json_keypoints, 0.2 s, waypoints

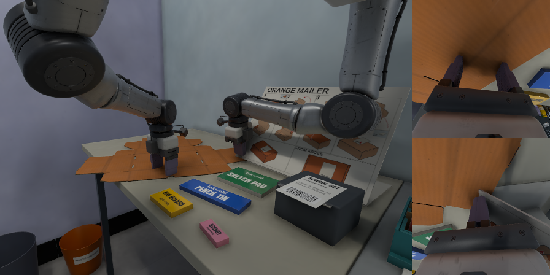R 365 -234 34, 2 -19 -98, 4 -98 19, 0. L 455 34 15, 0 -3 -100, -100 -2 0, 67. Base. Camera -85 368 260, 70 -67 -23, -69 -72 1
{"right": {"points": [362.7, -211.0, 151.8, 364.5, -224.3, 32.2, 365.3, -243.9, 36.0]}, "left": {"points": [454.8, 36.9, 135.4, 411.4, 32.6, 15.5, 498.4, 34.7, 15.5]}, "base": [0.0, 0.0, 0.000]}

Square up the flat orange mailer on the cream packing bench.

{"right": {"points": [357.6, -214.7, 147.4, 358.0, -230.3, 28.0, 358.9, -249.9, 32.2]}, "left": {"points": [452.4, 52.7, 117.5, 408.1, 51.1, -2.3, 495.5, 54.8, -2.7]}, "base": [0.1, 0.0, 0.000]}
